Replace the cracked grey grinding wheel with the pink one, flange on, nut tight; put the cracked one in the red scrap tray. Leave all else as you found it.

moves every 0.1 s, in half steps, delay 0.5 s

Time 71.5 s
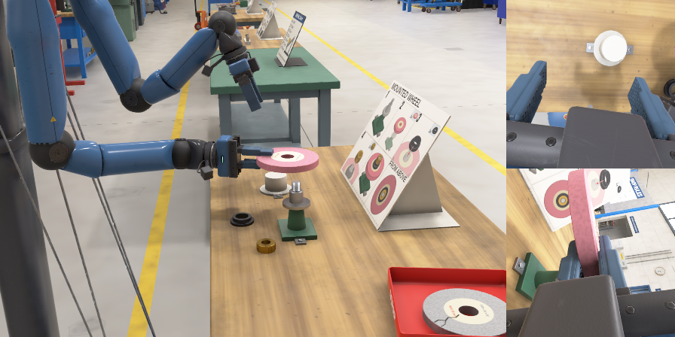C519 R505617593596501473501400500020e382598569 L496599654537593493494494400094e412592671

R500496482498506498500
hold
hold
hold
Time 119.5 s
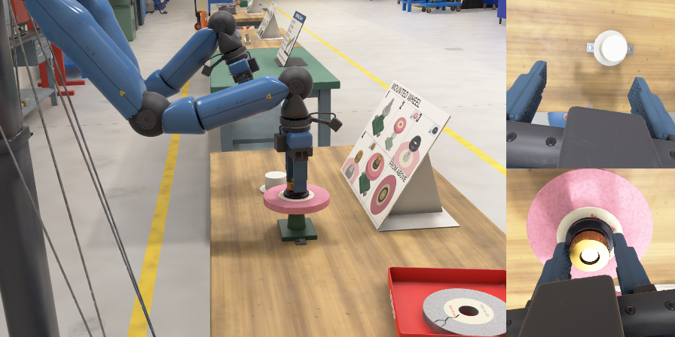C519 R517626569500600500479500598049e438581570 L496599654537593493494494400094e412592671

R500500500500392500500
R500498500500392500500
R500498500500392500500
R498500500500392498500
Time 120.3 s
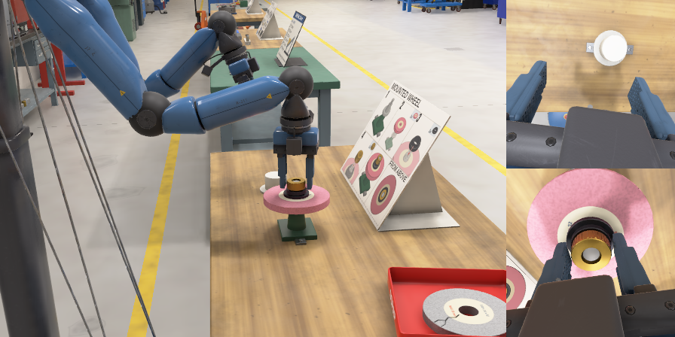C519 R517626569499600500400499498049e438581570 L496599654537593493494494400094e412592671

R500500500500392500500
R500500500500392500500
R500500500500390500500
R500498500500392500500
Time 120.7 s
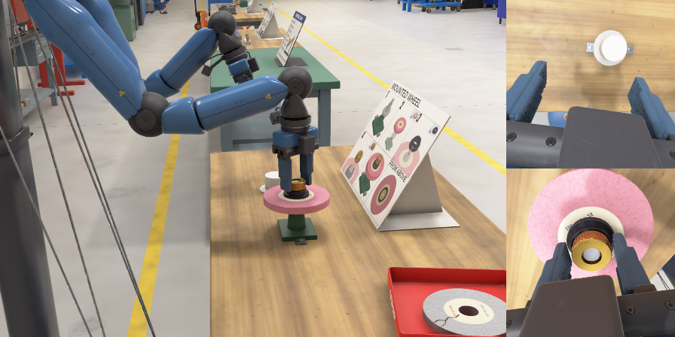C519 R516626569500600500435500424049e438581570 L496599654537593493494494400094e412592671

R498498500500392500500
R498500500500392500500
R500500500500392500500
R500498500500392500500
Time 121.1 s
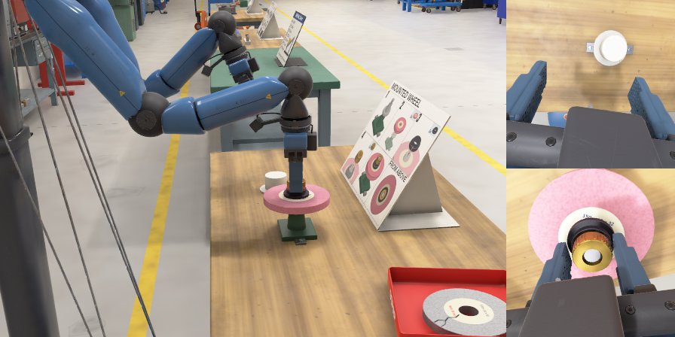C519 R516626569500600500502500400049e438581570 L496599654537593493494494400094e412592671

R500498500500390500500
R500500500500390498500
R500500500500392498500
R498500500500392500500
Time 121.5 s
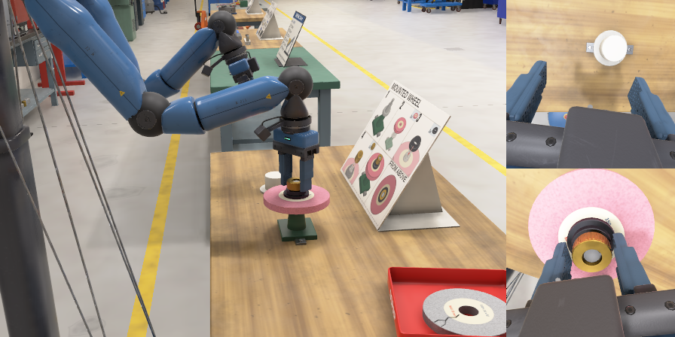C519 R516626569500600500582501442049e438581570 L496599654537593493494494400094e412592671

R500498500500392500500
R500500500500392500500
R500500500500392500500
R500500500500400500500
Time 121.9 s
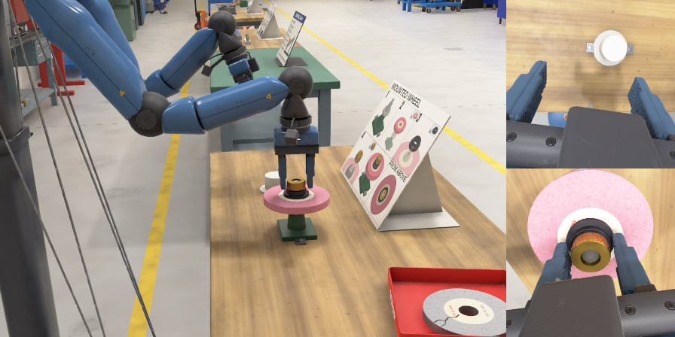C519 R517626569500600500597500522049e438581570 L496599654537593493494494400094e412592671

R498498500500438500500
R498498500500478500500
hold
R500500500500500500460
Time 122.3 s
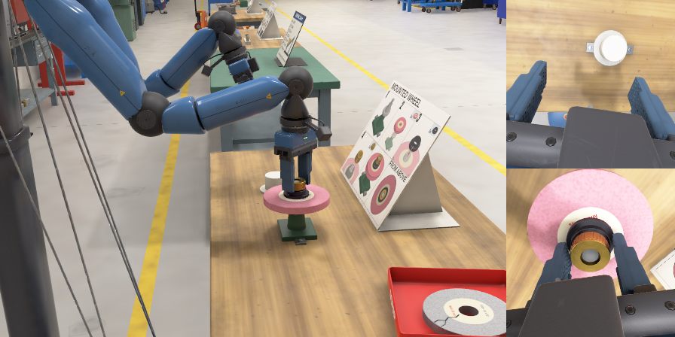C519 R516626569500600500558500582049e438581570 L496599654537593493494494400094e412592671

R500500500500500500460
R500500500500500500460
hold
R500498502500500498460
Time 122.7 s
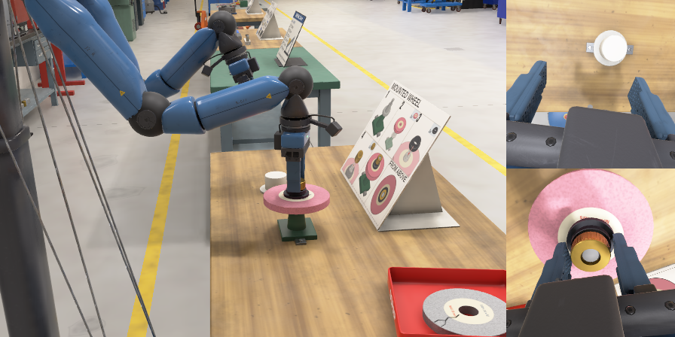C519 R516626569499600500523500597049e438581570 L496599654537593493494494400094e412592671

hold
hold
hold
hold
hold
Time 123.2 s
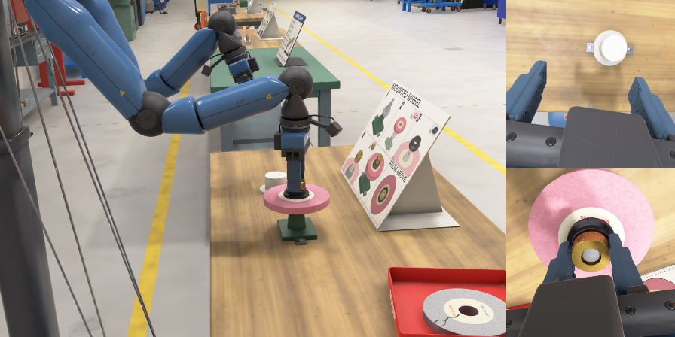C519 R516626569500600500523500597040e438581570 L496599654537593493494494400094e412592671

hold
R500498502502544500500
R500500502502586500500
R500500502500600500500
R500500502500602500500
R500500502500602500500
R500500502500600500500
R500500502500600500500
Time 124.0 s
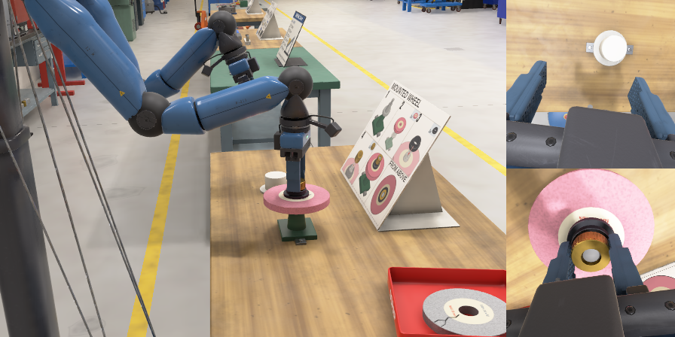C519 R516626569500600500545500590040e438581570 L496599654537593493494494400094e412592671

R500500502500600500500
R500500502500602500500
R500500502500602500500
R500500502500600500500
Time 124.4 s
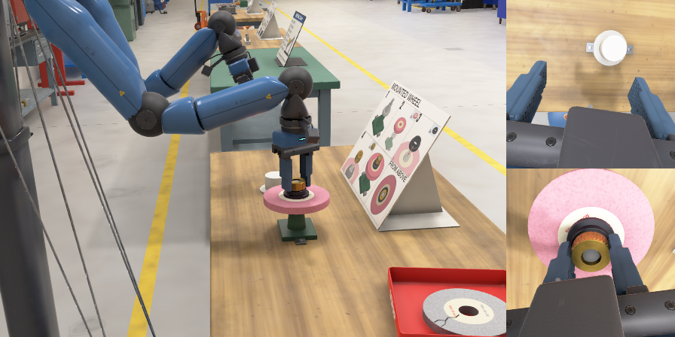C519 R516626569500600500595500533040e438581570 L496598654537593493494494400094e412592671

R500500502500600500500
R500500502500602500500
R500500502500602500500
R500500502500600500500
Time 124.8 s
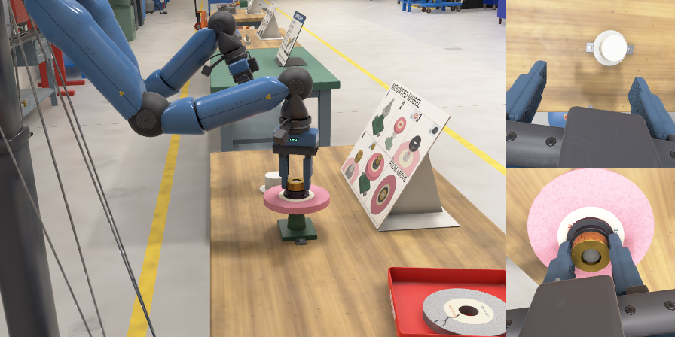C519 R516626569500600500594500466040e438581570 L496599654537593493494494400094e412592671

R500500502500600500500
R500500502500602502500
R500500502500602502500
R500500502500600500500
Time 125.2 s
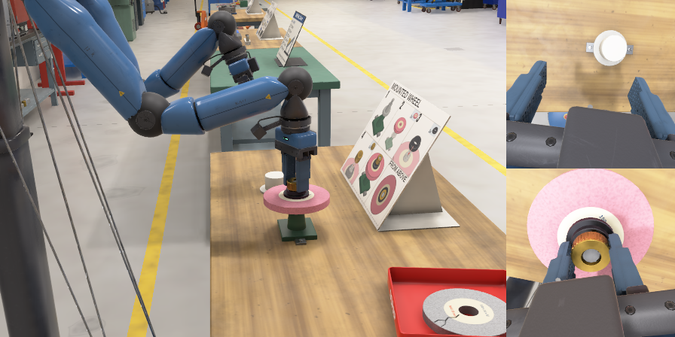C519 R516626569500600500543500410040e438581570 L496599654537593493494494400094e412592671

R500500502500600500500
R500500502500602500500
R500500502500602500500
R500500502500600500500
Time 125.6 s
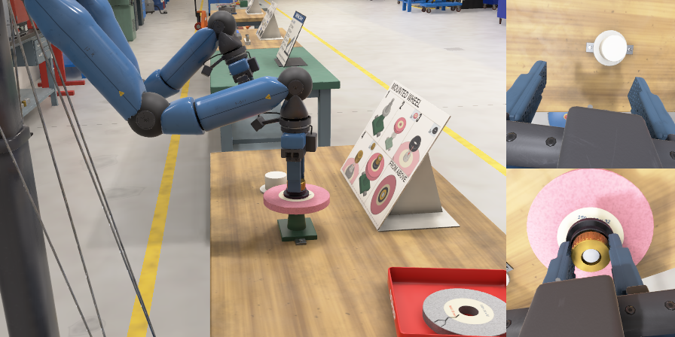C519 R516626569500600500459500409040e438581570 L496598654537593493494494400094e412592671

R500500502500596500500
R500500502500574500500
R500500502500550500500
R500498502500540500500
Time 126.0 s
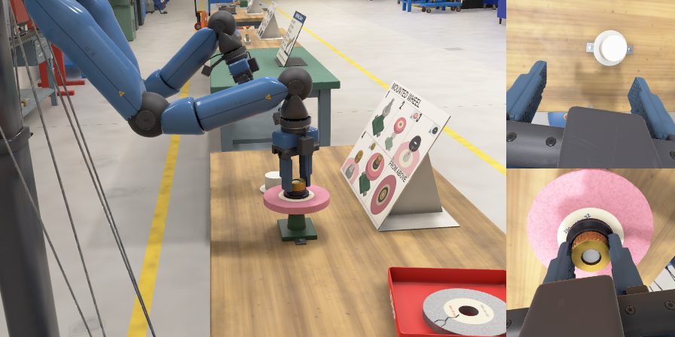C519 R516626569500600500407500464040e438581570 L496599654537593493494494400094e412592671

R500498502500538502500
R500498502500538500500
R500500500500536500500
R498500500500524500500
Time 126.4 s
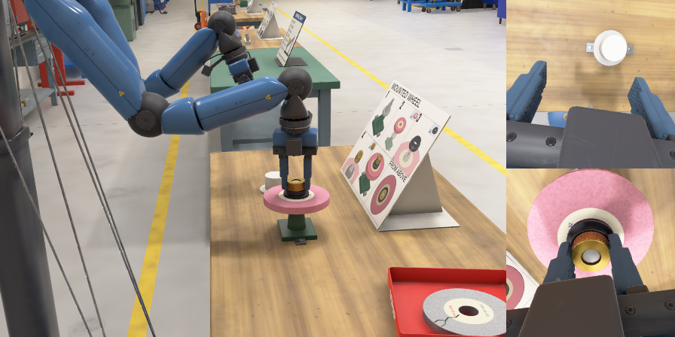C519 R516626569500600500403500525040e438581570 L496598654537593493494494400094e412592671

hold
hold
R498500500500516500500
R498500500500530500500
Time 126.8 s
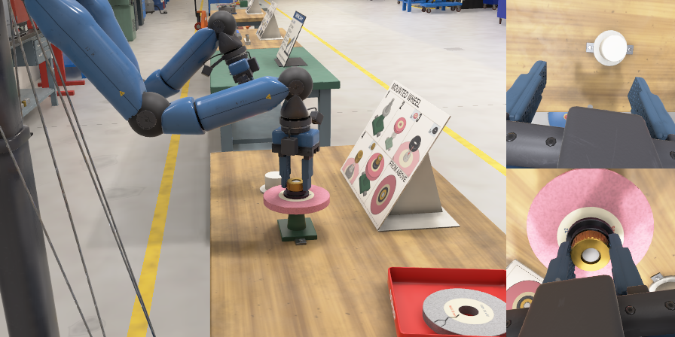C519 R517626570500600500413500550040e438581570 L496599654537593493494494400094e412592671

R498500500500526500500
hold
hold
R498500500500508500516
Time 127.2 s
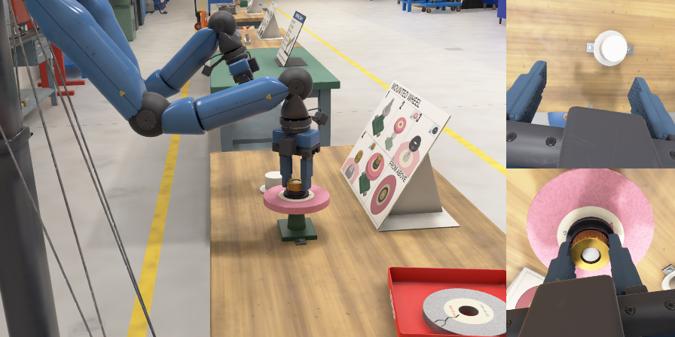C519 R517626570500600500418500557039e438581570 L496599654537593493494494400094e412592671

hold
hold
hold
R498498500
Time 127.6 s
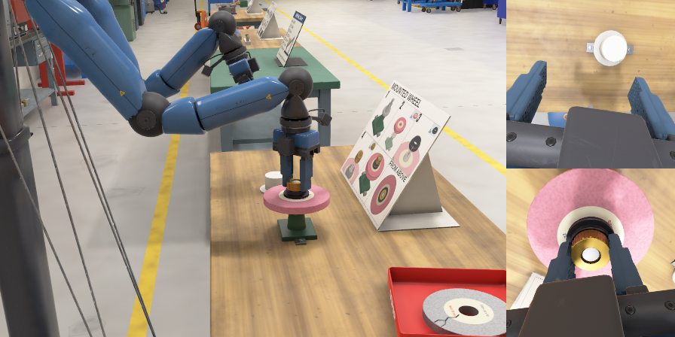C519 R517626569500600500424500565040e438581570 L496599654537593493494494400094e412592671

hold
R500496500500500500514
R502484500500500498500
R500470500501500494524
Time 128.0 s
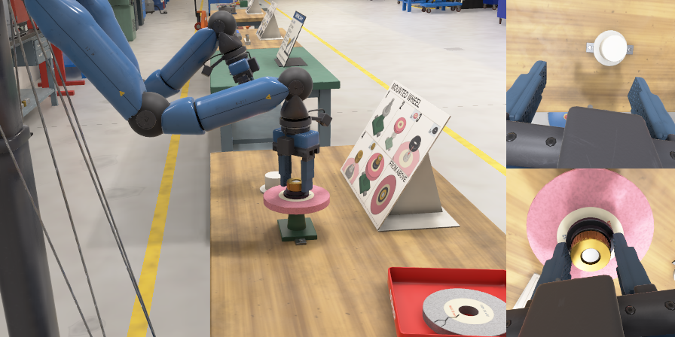C519 R516626569500600500426500567056e438581570 L496599654537593493494494400094e412592671

R492460499501500490500
R480454500500500486500
R458460499500500484500
R436472500500500484500
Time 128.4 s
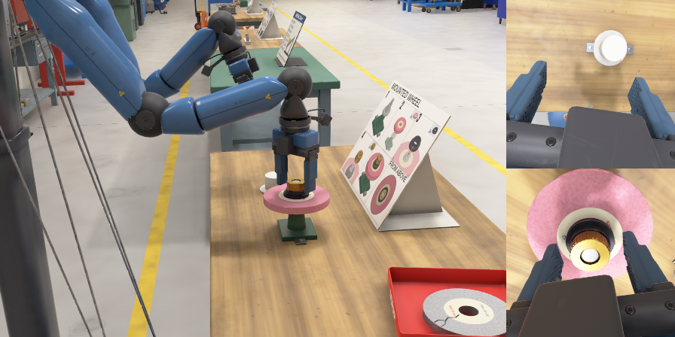C519 R517625569501600500426500568070e438581570 L496599654537593493494494400094e412592671

R421476501500500482500
R415476500500500480500
R419478501500500482500
R431482502500500486500
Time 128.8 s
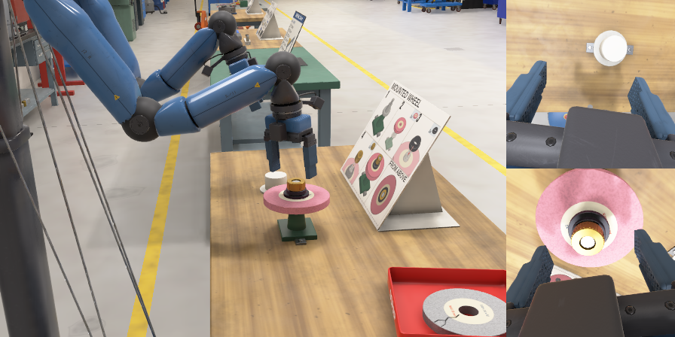C519 R514617569510600500427507568094e434584570 L496599654537593493494494400094e412592671

R450488500499500490500
R468492500499500494500
R484496500
R496500500500500500500
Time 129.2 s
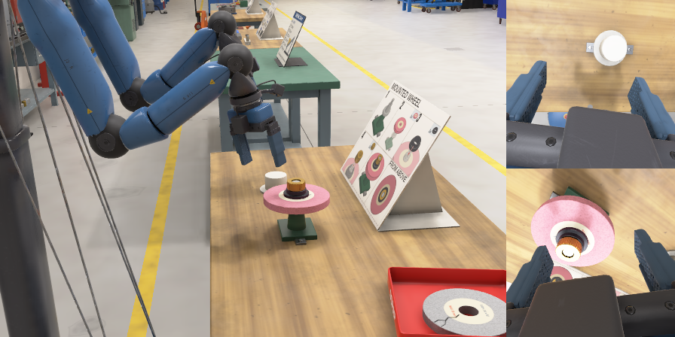C519 R494610570526597500429519568094e411594570 L496598654537593493494494400094e412592671

hold
hold
hold
hold
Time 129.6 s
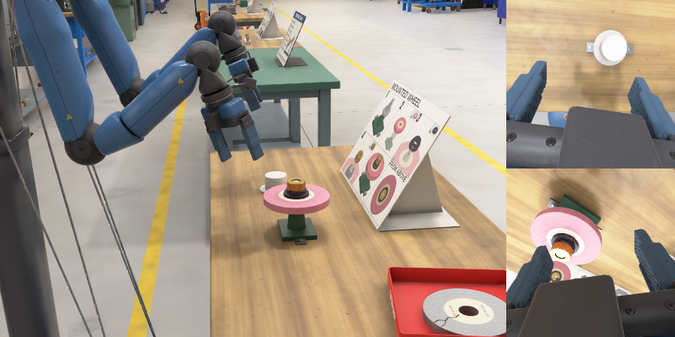C519 R486608570531595500430523568094e401597570 L496598654537593493494494400094e412592671

hold
hold
hold
hold
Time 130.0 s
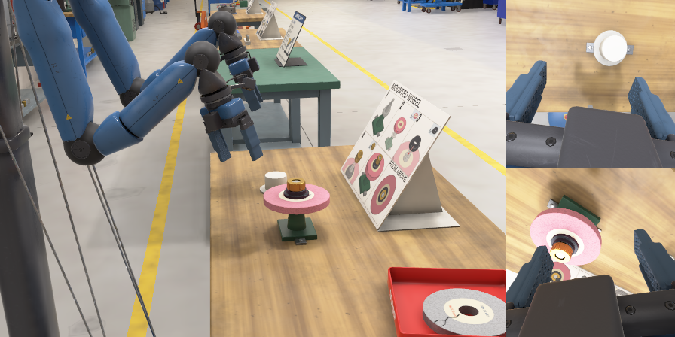C519 R486608570531595500430523568094e401597570 L496599654537593493494494400094e412592671

hold
hold
hold
hold
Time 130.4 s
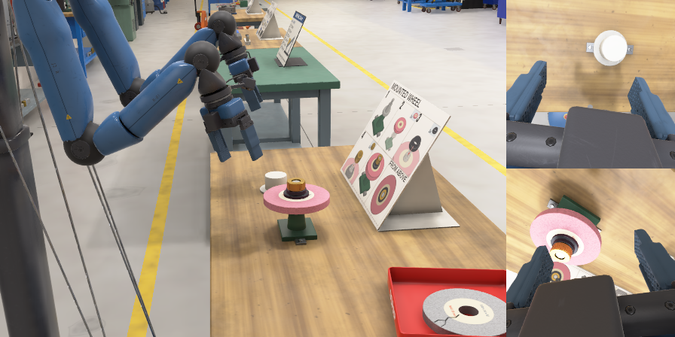C519 R486608570531595500430523568094e401597570 L496599654537593493494494400094e412592671

hold
hold
hold
hold
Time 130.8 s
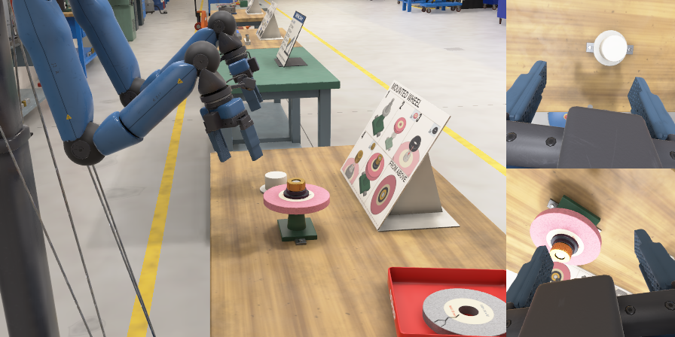C519 R486608570531595500430523568094e401597570 L496599654537593493494494400094e412592671

done
